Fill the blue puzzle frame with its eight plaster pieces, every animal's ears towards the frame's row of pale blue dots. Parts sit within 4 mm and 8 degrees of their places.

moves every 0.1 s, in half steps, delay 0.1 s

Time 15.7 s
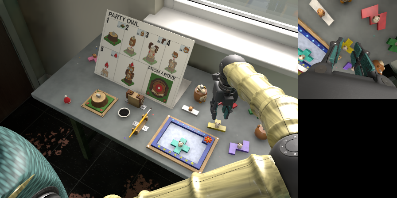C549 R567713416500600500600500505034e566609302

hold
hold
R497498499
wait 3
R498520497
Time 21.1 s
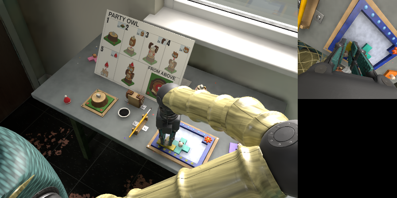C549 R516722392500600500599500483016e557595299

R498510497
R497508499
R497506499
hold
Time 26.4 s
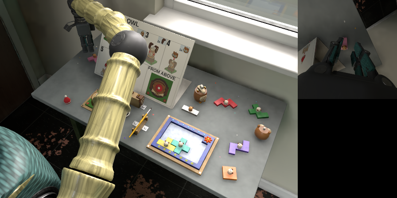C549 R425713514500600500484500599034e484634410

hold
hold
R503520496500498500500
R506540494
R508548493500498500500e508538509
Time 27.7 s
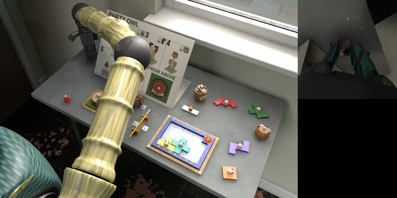C549 R427725513500600500482500598034e486639411

R499500498
hold
hold
hold
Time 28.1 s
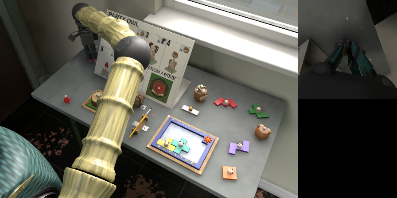C549 R427725513500600500482500598016e486640411

R499486498
R499468498
R498446497
R495430491e497482495
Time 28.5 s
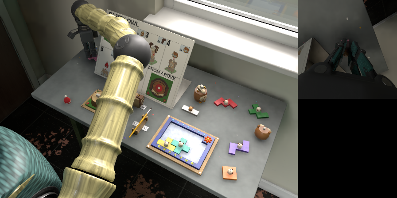C549 R426718513500600500482500598016e486636410

R488414479e501470490
R479410459500502500500e506454483
R469432428500514500500e519444473
R467468399500528500500e532446466
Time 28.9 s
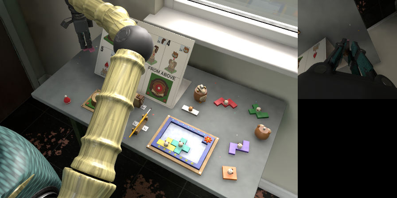C549 R422701504500600501486499599016e489623404

R500492390498540501500e553448456
R541500392498546501500e572454448
R572500400498550501500e583458440
R587502406497550502500e583464435
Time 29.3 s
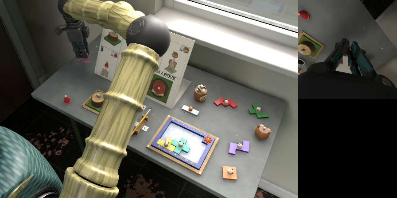C549 R429700482500600501518499598016e503609391

R593500412497550502500e579466433
R594502413498550501500e575468428
R595502412499548498500e571470426
R595502412497548499500e567474423
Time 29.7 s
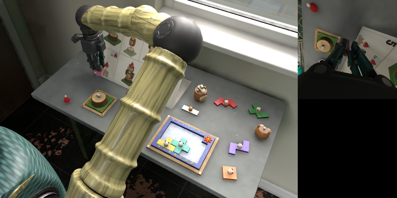C549 R449700463500600501552499585016e519599373

R595500412498550501500e563476421
R596500410497550499500e562478415
R598500409499550498500e557480413
R596502410499550498500e553484411
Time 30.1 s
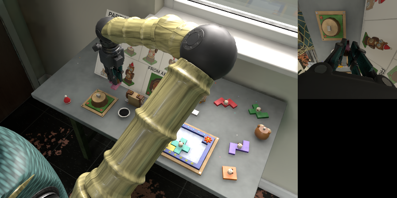C549 R469700444500600501579500561016e532592353

R596502410498550501500e551486407
R596502410498550501500e548490406
R596500410497548499500e545494404
R600502408499550498500e542498399
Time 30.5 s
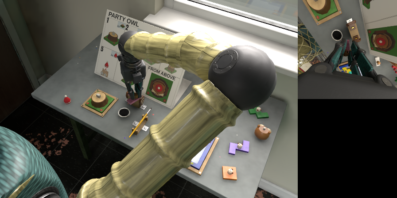C549 R490700425499600501596501528016e543588329

R599502406499550498500e539502398
R599500406497550499500e535506398
R597500407497548499500e530510398
R599502406498550497500e528516395
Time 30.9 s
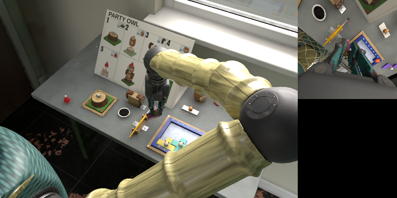C549 R511700406499600501600501492016e551588303

R599504403498550497500e526522394
R596508405497550499500e520526397
R588522412497550499500e516526413
R578538422498550497500e513524438
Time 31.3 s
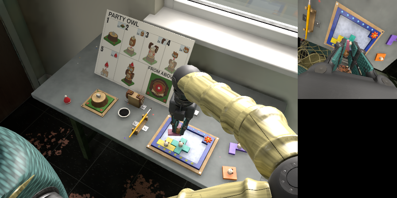C549 R531702386499600501590502456016e555594277

R554554445498550497500
R532558466499548498500
R516550484499540498500
R507534492499528498500e503498535
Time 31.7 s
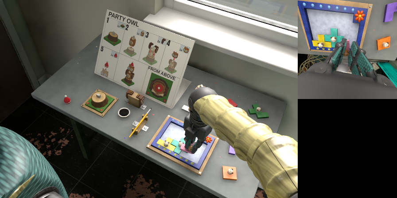C549 R540713378500600500570501429016e556595273

R502518495499514498500
hold
R499498498500502500500
hold
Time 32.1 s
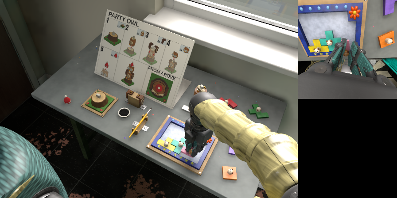C549 R540715378500600500565500424016e556595274

hold
hold
R497508499
R495516498
R495522498
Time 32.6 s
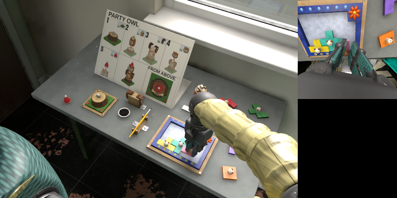C549 R540716378500600500565500424016e556595275

R497520499
R499518498
R499516498
R496512497
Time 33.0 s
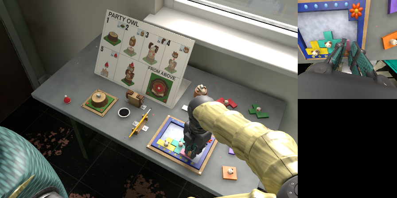C549 R540721378500600500565500424016e556595278

R495508498
R495508498e510510517
R496508497
R499506498
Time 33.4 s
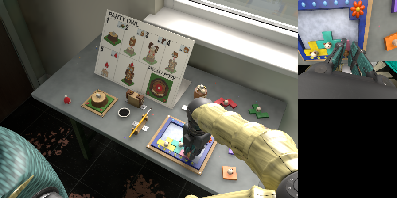C549 R539723378500600500565500424016e557596278

R499502498
hold
hold
R499500498500500500511
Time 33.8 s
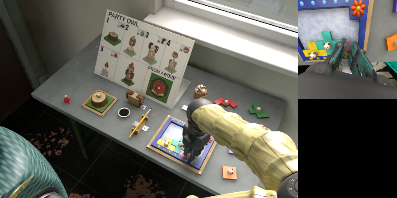C549 R539723378500600500565500424016e557596279

hold
hold
hold
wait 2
R497486499
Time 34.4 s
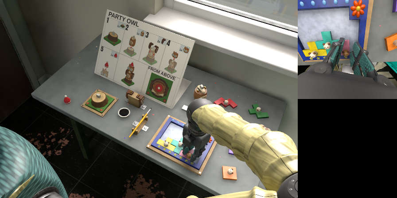C549 R539723378500600500565500424027e557596279

R497470499
R498448501e493492492
R500432509500498500507e491490489
R500424530500486500500e494490510
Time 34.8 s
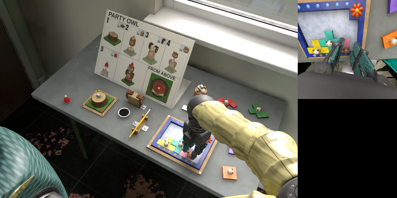C549 R539714378500600500565500424027e555594274

R502426556500470500500e499490539
R503446583500454500500e506498577
R504472601500444500500e514508602
R505492607500438500500e517518617
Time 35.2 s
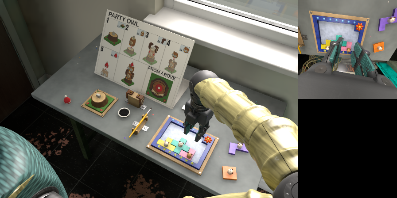C549 R540701392500600500582500443034e555593284

R503500608500436500500e515524620
R502504606500436500500e511528618
R502506606501436502500e509534614
R501516605503436501500e508540612
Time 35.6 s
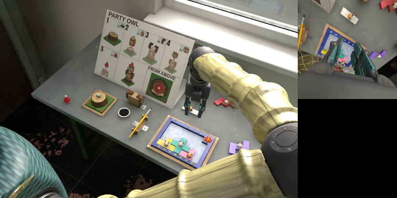C549 R541700415500600499599500487034e557597306

R501530596502438499500e509546607
R498544570502440499500
R497554543503442501500
R495548516503454501500
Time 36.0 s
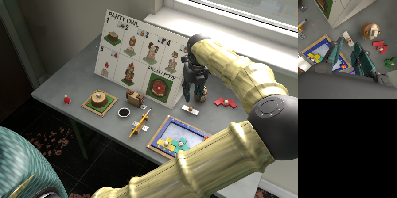C549 R541707434500600499595501532034e559605322

R497534502502470499500
R496518497502484499500
R497506499
hold
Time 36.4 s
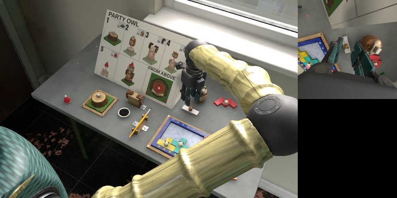C549 R541713435500600500586500550034e560608324

hold
hold
hold
R502500499500514500500e502510515
R504502500500532500500
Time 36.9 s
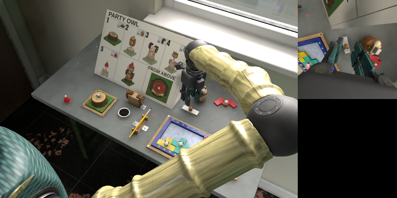C549 R541713435500600500589500547034e560608323

R506502499500548500500
R507500501502562499500e485490522
R509498500501574497500
R511500496500580500500e480482522
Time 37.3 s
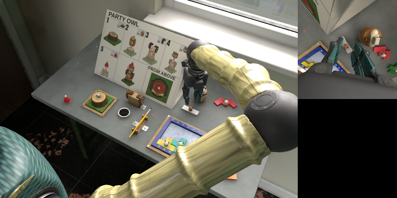C549 R543713435500600500600500504034e557604325

R511500496500584500500e480482522
R510500494502586499500e478480522
R509500492501586497500e474478524
R509498491500584500500
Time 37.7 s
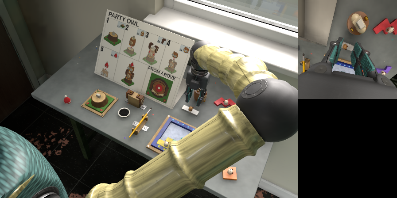C549 R546713434500600500582500443034e552597326

R509498491500584500500
R508500489500586500500e467474527
R504500486499584498500e469476527
R504500486501584497500e466476528
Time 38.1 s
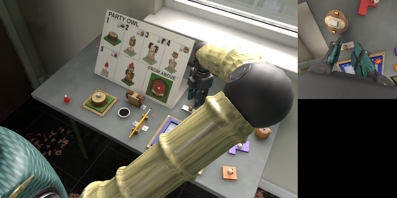C549 R547713432500600500532500405034e545590329

R502498487501584497500e462474530
R499498487500582500500
R499498487500574500500
R499500489500562500500
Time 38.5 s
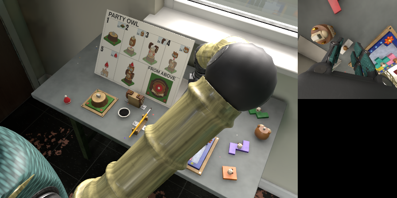C549 R548713430500600500473500404034e535582332

R498500492502544499500e478494526
R497500495502530499500e489502522
R500502496500514500500
R499500498
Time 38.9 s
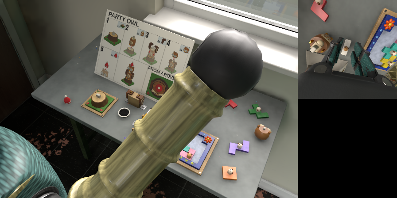C549 R548713429500600500450500413034e531579334

R499500498499500498500
hold
R497500499500500500500
hold
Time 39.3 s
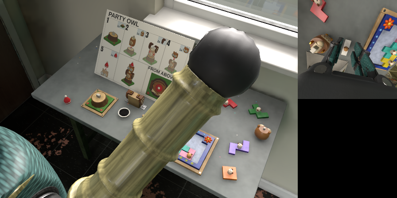C549 R548713429500600500450500414034e531579334

hold
hold
hold
hold
R495520498
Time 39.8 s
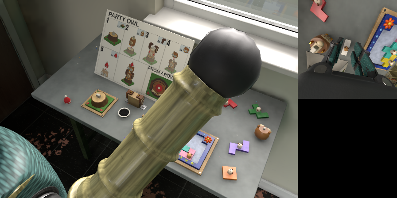C549 R548713429500600500450500414034e531579334

R491540500
R489548501e513532539
R492544502
R493532499
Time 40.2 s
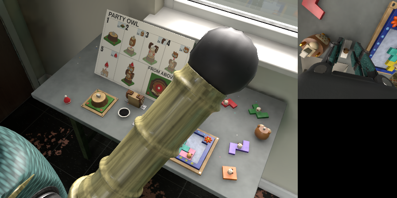C549 R546722429500600500450500414034e532582339

R495524498500498500500
hold
R499504498
R499500498500500500466
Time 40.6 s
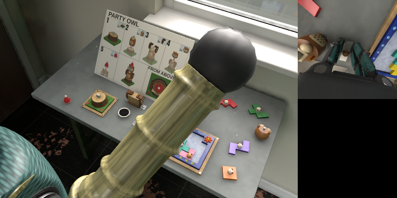C549 R546725429500600500451500413034e532583341

hold
hold
hold
hold
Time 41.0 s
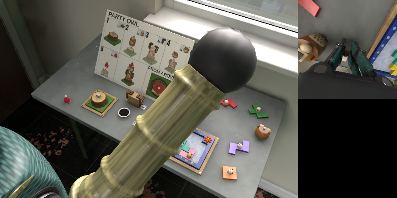C549 R546725429500600500451500413016e532583341

hold
R499486498
R499468498
R497448490e501490481
R499438478500498500500e502484467
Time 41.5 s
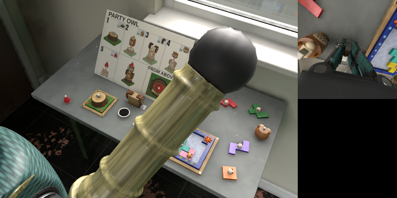C549 R546719429500600500451500413016e531581337

R502446458500486500500e511486450
R504464438500470500500e525494438
R506482428500454500500e539506430
R504490425498440501500e550518426
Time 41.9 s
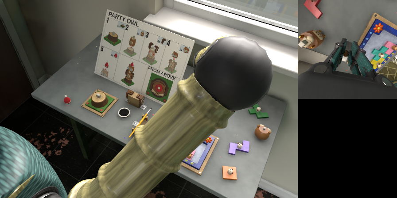C549 R547710417500600501470501405016e534577321

R502496426498430501500e555528426
R503500427498424501500e555534426
R501502428498422501500e553538427
R498502428497422499500e550542426
